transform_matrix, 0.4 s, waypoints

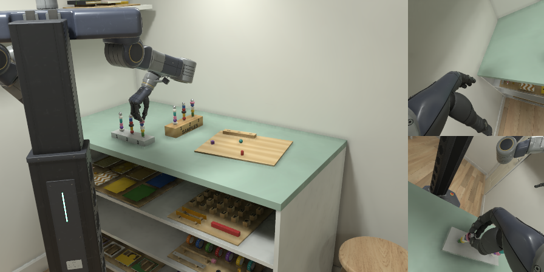R 476 -248 122, 0 0 -100, -56 83 0, 5, tips 13 37 124, 24 57 126, 6 55 125, -10 43 56, -22 42 51. L 496 182 245, 0 0 -100, -100 0 0, 96, tips 15 12 123, 21 -106 124, 4 -106 125, -13 -107 122, -28 -104 102. Base. Camera -1255 -245 683, 92 -15 -36, -17 -98 -2
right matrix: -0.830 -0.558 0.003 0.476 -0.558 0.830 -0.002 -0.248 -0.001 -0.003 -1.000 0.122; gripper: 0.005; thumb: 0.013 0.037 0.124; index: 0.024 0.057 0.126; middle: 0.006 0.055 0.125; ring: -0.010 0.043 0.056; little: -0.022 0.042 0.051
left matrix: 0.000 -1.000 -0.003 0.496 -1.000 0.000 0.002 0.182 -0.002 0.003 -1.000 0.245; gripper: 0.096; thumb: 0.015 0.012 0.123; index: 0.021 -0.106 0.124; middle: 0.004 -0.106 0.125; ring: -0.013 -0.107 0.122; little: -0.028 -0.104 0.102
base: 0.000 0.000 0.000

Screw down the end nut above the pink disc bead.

right matrix: -0.871 -0.491 0.002 0.476 -0.491 0.871 -0.001 -0.248 -0.001 -0.002 -1.000 0.122; gripper: 0.000; thumb: 0.021 0.059 0.115; index: 0.021 0.042 0.120; middle: 0.005 0.047 0.121; little: -0.021 0.041 0.052
left matrix: -0.001 -1.000 -0.001 0.495 -1.000 0.001 0.001 0.182 -0.001 0.001 -1.000 0.246
base: -0.001 -0.001 -0.001
